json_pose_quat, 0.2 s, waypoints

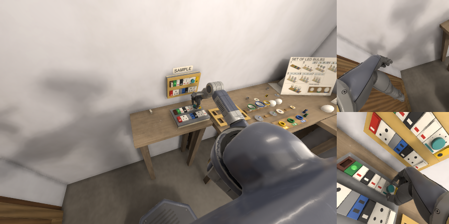R 490 -546 57, 0 0 -100, 96 -27 0, 20, tips 15 23 124, 15 71 126, 6 43 74, -10 40 66, -21 39 60. L 389 321 315, 0 0 -100, -100 0 0, 96, tips 15 12 123, 21 -106 124, 4 -106 125, -13 -107 122, -28 -104 102. Base. Head -35 45. Camera 100 -47 586, 59 -40 -70, -57 -82 0
{"right": {"position": [0.490, -0.546, 0.057], "rotation": [0.001, -0.796, -0.605, 0.000], "gripper": 0.020, "thumb": [0.015, 0.023, 0.124], "index": [0.015, 0.071, 0.126], "middle": [0.006, 0.043, 0.074], "ring": [-0.010, 0.040, 0.066], "little": [-0.021, 0.039, 0.060]}, "left": {"position": [0.389, 0.321, 0.315], "rotation": [0.001, 0.707, -0.707, -0.001], "gripper": 0.096, "thumb": [0.015, 0.012, 0.123], "index": [0.021, -0.106, 0.124], "middle": [0.004, -0.106, 0.125], "ring": [-0.013, -0.107, 0.122], "little": [-0.028, -0.104, 0.102]}, "base": [0.000, 0.000, 0.000], "head": [-0.604, 0.778]}

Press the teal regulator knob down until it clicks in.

{"right": {"gripper": 0.012, "thumb": [0.015, 0.027, 0.124], "index": [0.015, 0.064, 0.126], "ring": [-0.010, 0.040, 0.065]}, "left": {"position": [0.390, 0.321, 0.314]}}
